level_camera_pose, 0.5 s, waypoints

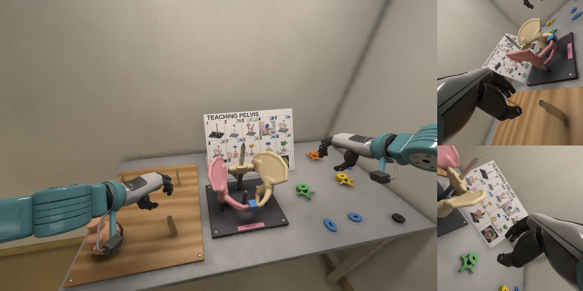R 354 322 379, 8 94 32, -36 -27 89, 40, tips 15 19 125, 24 74 126, 7 74 125. L -168 383 285, 5 95 32, -56 29 -77, 32, tips 15 -23 125, 23 -70 126, 7 -70 125. Base. Head -10 35. Camera 533, 0 57 82, 100 0 0
R588580345508594532464473589040t500500500i500500500m500500500 L458596321505595532444529423032t500500500i500500500m500500500 B500500500 E500500

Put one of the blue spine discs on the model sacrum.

L458596321505595532444529423031m500499500 B553474499
